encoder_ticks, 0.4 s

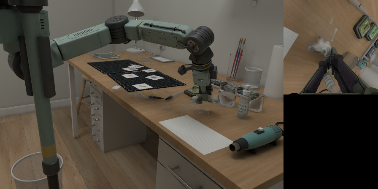R joints 39 108 95 84 -80 -93 -24, 417 -610 803, 44 -18 -88, 88 -9 46, 2. Torso joints 497. Camera -454 -579 1101, 91 23 -34, 25 -97 4
2492,3276,3124,3005,1134,995,1772,2,497

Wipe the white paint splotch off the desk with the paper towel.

2408,3225,3079,3095,1190,1130,1732,5,497
